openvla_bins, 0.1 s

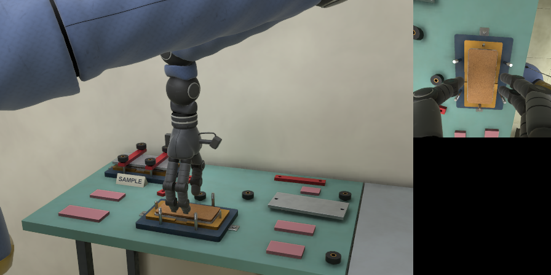R -45 141 1208, 3 95 31, -35 30 -89, 74, tips 0 -49 177, 15 48 178, -15 48 178. Base. Camera 1376, -2 -95 -31

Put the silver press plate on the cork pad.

141 122 128 128 130 128 126 128 128 128 128 128 128 128 128 128 128 128 128
